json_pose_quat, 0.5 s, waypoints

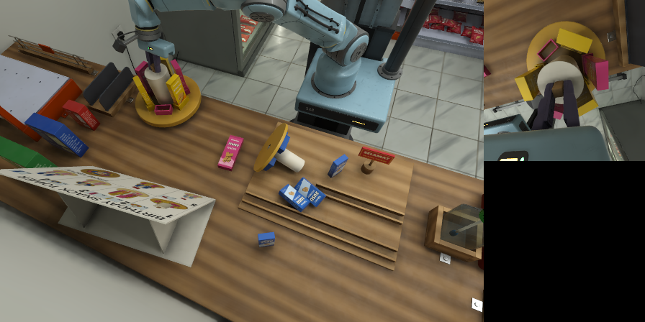R 402 -515 1017, 31 -4 -95, -13 -99 0, 14. Base. Camera 887 39 1604, -42 -25 -87, -40 92 -7
{"arm": {"position": [0.402, -0.515, 1.017], "rotation": [0.010, 0.986, -0.063, 0.157], "gripper": 0.014}, "base": [0.000, 0.000, 0.000]}

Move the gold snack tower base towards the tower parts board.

{"arm": {"position": [0.434, -0.485, 1.021], "rotation": [-0.032, 0.964, 0.215, 0.155], "gripper": 0.000}}
